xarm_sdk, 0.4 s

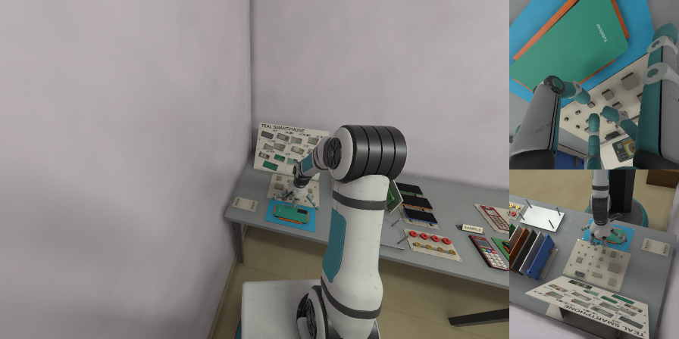R 569 -49 43, 15 -4 -99, 95 -28 16, 27, tips 0 -23 133, 111 -36 131, 12 17 132, -12 17 132, -113 -36 129. Base. Camera 24 184 780, 73 -2 -69, -3 -100 0
arm.set_servo_cartesian([569.5, -48.7, 43.4, 170.8, -0.4, 73.7])
arm.set_gripper_position(144)
arm.move_thumb(0.0, -23.0, 132.6)
arm.move_index(110.6, -35.8, 131.3)
arm.move_middle(12.1, 16.7, 132.3)
arm.move_ring(-11.9, 16.6, 132.4)
arm.move_little(-112.8, -36.4, 128.9)
base.move(0.0, 0.0, 0.0)

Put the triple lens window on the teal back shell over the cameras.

arm.set_servo_cartesian([659.2, -104.4, 30.7, 173.7, -0.1, 73.2])
arm.set_gripper_position(142)
arm.move_thumb(0.0, -23.0, 132.2)
arm.move_index(112.1, -36.3, 129.8)
arm.move_middle(11.9, 16.0, 132.5)
arm.move_ring(-11.6, 16.0, 132.4)
arm.move_little(-111.3, -36.8, 130.4)
base.move(0.3, 0.0, 0.0)
